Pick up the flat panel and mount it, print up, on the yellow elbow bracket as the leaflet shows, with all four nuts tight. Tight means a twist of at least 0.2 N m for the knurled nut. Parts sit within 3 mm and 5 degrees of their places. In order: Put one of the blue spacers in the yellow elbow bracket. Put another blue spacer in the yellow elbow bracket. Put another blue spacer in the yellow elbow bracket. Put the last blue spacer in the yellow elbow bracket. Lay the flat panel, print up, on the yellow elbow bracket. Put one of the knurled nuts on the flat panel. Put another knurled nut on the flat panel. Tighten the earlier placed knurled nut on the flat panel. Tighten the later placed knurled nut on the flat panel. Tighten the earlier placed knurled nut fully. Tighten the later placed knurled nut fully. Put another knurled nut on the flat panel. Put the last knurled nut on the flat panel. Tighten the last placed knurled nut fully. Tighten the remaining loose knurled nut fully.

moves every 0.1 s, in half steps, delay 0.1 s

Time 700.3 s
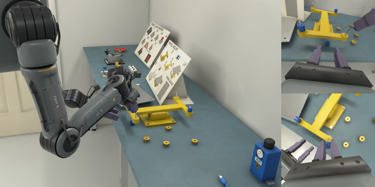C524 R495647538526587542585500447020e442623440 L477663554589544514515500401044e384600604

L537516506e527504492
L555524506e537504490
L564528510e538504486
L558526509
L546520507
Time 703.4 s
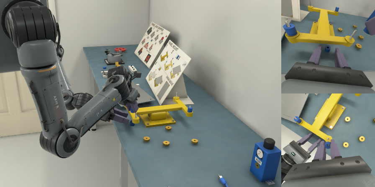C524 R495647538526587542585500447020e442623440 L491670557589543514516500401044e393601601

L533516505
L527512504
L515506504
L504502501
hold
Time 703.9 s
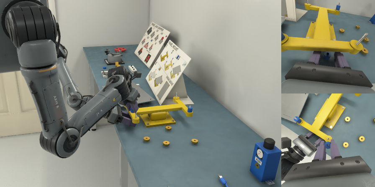C524 R495647538526587542585500447020e442623440 L497673558589543514515500401044e396602599

hold
hold
L486494498
L471486496
L452480493
L440474491e472492518
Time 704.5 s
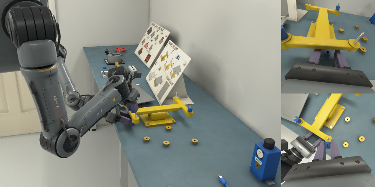C524 R495647538526587542585500447020e442623440 L494671557589544514515500401044e394601600

L438472491e472492516
L444474492e472494512
L456480492
L471488494
L488494498
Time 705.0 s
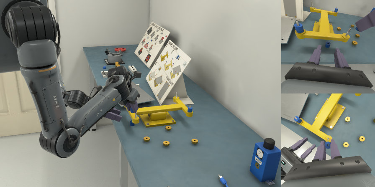C524 R495647538526587542585500447020e442623440 L478664555589544514515500401044e386600604

hold
hold
L500500500
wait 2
L514510502
L533522503
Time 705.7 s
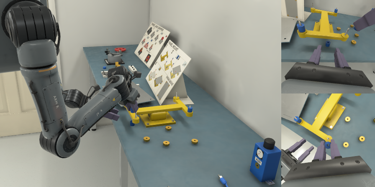C524 R495647538526587542585500447020e442623440 L477663554589544514515500401044e385600604

L554526506498500498500
L564528510
L558526509
L544520508
L533516505
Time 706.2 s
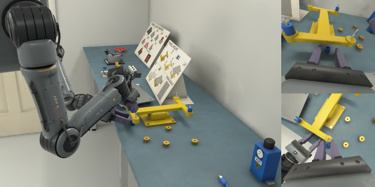C524 R495647538526587542585500447020e442623440 L492671557589543514515499401044e393602600

L527512504
L515506504
hold
L500500500
hold
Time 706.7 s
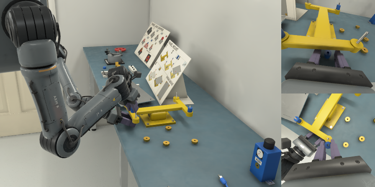C524 R495647538526587542585500447020e442623440 L496673558589543514515499401044e395602599

hold
hold
L500500498500500500460
L500500498500500500460
L500500500500500500460
L498500500500500500463
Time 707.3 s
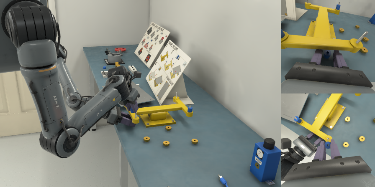C524 R495647538526587542585500447020e442623440 L496673557589543514515499401022e395602599

hold
L500500500
L498498500
L484492498e497494509
L467486495
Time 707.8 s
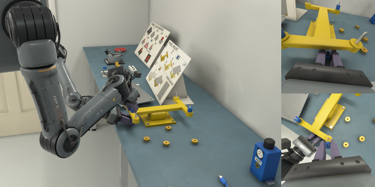C524 R495647538526587542585500447020e442623440 L496673557589543514515499401020e395602599

L453480495
L446474492
L452462493
L469450497500498500500
L502442510500494500500
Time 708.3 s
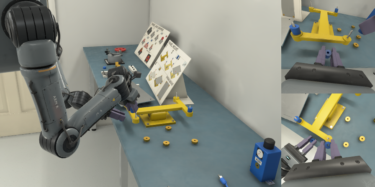C524 R495647538526587542585500447020e442623440 L483664555589544514516499401020e389600603

L536438525500488500500
L565452539500482502500e535486507
L580474548500478502500
L585482552500478502500
L583482552500478502500
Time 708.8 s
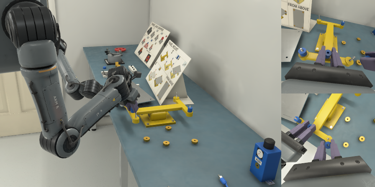C524 R495647538526587542585500447020e442624440 L498652565585544527530500405020e394596606

L581482552500476500500
L583482552500476500500
L582484550500476500500
L583482552500476500500
L583480552500476500500
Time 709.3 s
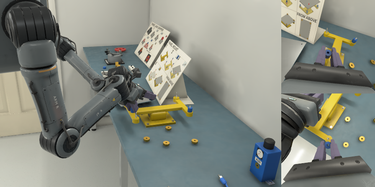C524 R495647538526587542585500447020e442624440 L523647581576544548554500416020e410597597

L581482550500478500500
L572484546500480500500
L560486537502482498500
L540498524502488498500
L518510511
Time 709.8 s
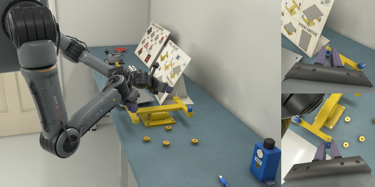C524 R495647538527587542585500447020e442624440 L541643592566544561568500426020e422596587

hold
L500502500500500500500
hold
hold
hold
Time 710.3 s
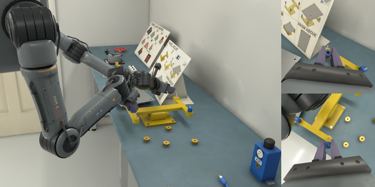C524 R495647538526587542585500447020e442624440 L542645593566543561568500427020e425596585

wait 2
L502500502
R500500502 L505502505
R503500504 L507502507
R503500504 L509500509
R503500504 L509500509
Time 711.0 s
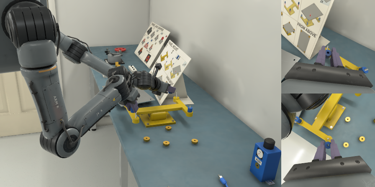C524 R495647538526587542585500447020e442624440 L543645594566543561568500427020e425596584

L507500507
R500500502 L507502507
R501500504 L507502507
R503500504 L509500507
L509500507
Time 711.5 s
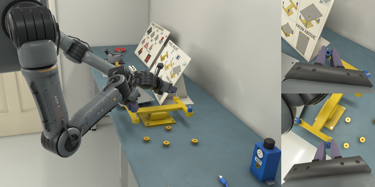C524 R496647539526587542585500447020e443623441 L545645596566543561568500427020e427595583

R502500502 L507500507
R502500502 L507500507
R503500504 L507500509
R503500504 L509500507
R503500504 L509500507
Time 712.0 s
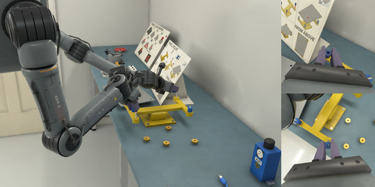C524 R496647540526587542585500447020e444623442 L548645599566543561568500427020e429594582

R503500504 L507500507
R503500506 L507500507
R503500506 L507502509
R505502507 L509500509
R505502507 L509500507
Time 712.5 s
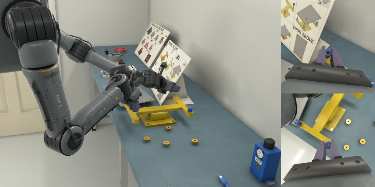C524 R497647541526587542585500447020e445623442 L550646601566543561568500427020e430594580

R507500509 L507502507
R505502507 L505504505
R503508504 L503506504
R500510500 L502510500
R500510500 L500512498
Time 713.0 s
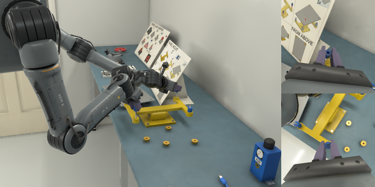C524 R499648543526587542585500447020e447623443 L551646602566543561568500427020e431593579

R500510500 L500510500
R500510500 L500510502
R500510500 L500512500
R500512500 L500512498
R500512500 L500510500
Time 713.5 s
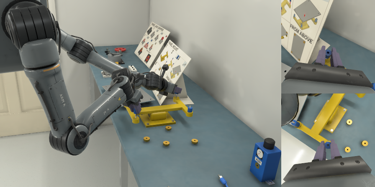C524 R499651543526587542585500447020e450622441 L552650602566543561568500427020e433594576

R500510500 L500510500
R500510500 L500510500
R500510500 L500510500
R500510500 L500510500
R500510500 L500512500
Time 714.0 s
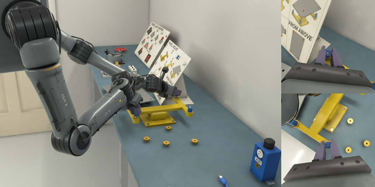C524 R499654543526587542585500447020e452622439 L552653602566543561568500427020e433594574

R500512500 L500510500
R500512500 L500510500
R500508500 L500508500
hold
hold
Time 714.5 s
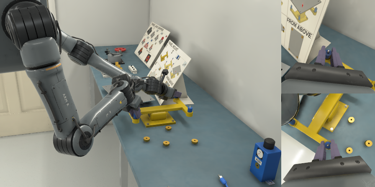C524 R499657543526587542585500447020e453622438 L552655602566543561568500427020e434594572

R500500500500500500513 L500502500500500500512
hold
hold
hold
hold
hold
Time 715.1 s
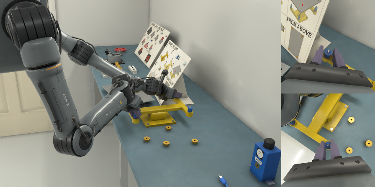C524 R499657543526587542585500447020e453622438 L552655602566543561568500427032e434594572

hold
hold
hold
hold
R500492500 L500490500
R500476500 L500470500
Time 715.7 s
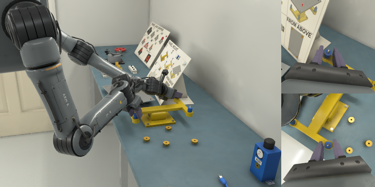C524 R499656543526587542585500447033e453622438 L552655602566543561568500427032e434594573

R500454500 L490460498493494493489
R502432500 L470462488478484475500
R506418497498504500500 L454472477463478459500
R511412490498508500500 L445480474456472452500
R515426490498508500500e462494554 L454486479463476459500
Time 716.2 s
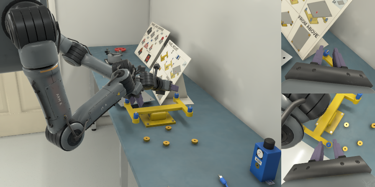C524 R500639542527587542584500445033e444623448 L544646598567541561574470439025e426598580

R509462495e487496518 L478494489483488478500
Re503500495 L495500497
R506490497500504500513 L495500497495496493500
R517458489500510500500 L474494486478486475500
R529426479500516500500 L450488475461478457500
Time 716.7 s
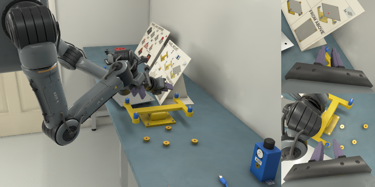C524 R503628540529587540580500440033e439621457 L537644595569538562570443458021e418604580

R540416474500522500500e527488532 L441486473454474448500
R546420471500526500500e547488519 L443484472453474446500
R547428466498528498500e555488514 L445484470453476446500
R544440469500526498500e554488510 L443484472451476447500
R533456479500520500500e541490506 L441484473451476447500
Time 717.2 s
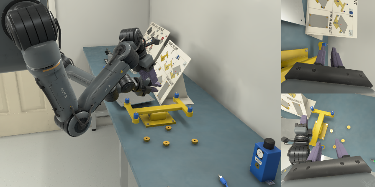C524 R514608533537587532566500424046e447619463 L523640587571532562540408502021e406611577

R520474487500512500500 L443484472451478447500
R509488495 L443486472450480449500
L441486473450480449500
R500500500 L441484473451482447500
L443484470451482447500e440520463
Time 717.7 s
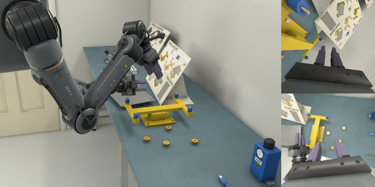C524 R518603530540587530560500420046e453617465 L507635579574526563487415550021e391619570

L443484470449484447500e433520447
L445484470449484447500
L443484472449486447500
L443484472449488447500
L443486472447488447500e430500452
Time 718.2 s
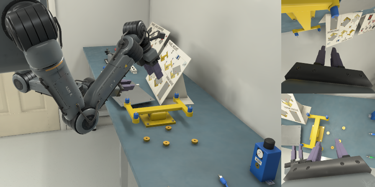C524 R518603530540587530560500420046e453617465 L490631571576519563445466576021e374623559

L443486470447488447500
L443484468447490447500
L443482472449492447500
L443484472447492447500
L443486470447492447500
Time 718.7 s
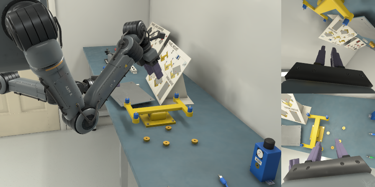C524 R518603530540587530560500420046e453617464 L474626563577512562438536570021e355621550

L443486470447494447500e448484488
L443484472447496447500e448482494
L445484472445496448500e448478490
L445484472445498448500e450476487
L447486472450498451500e452476491
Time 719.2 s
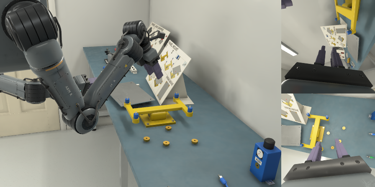C524 R518603530540587530560500420046e453617465 L458622555579505562469589532021e340616546

L450486475455498456500
L463490481467500467500
L478494489479500479500
L491496495490500489500
L498500498497500496500
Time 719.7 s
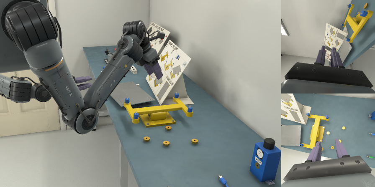C524 R518603530540587530560500420046e453617464 L448619549579500561500600500021e329610544

hold
hold
B500501500
B502506498
B506515495
L501498504 B510525491
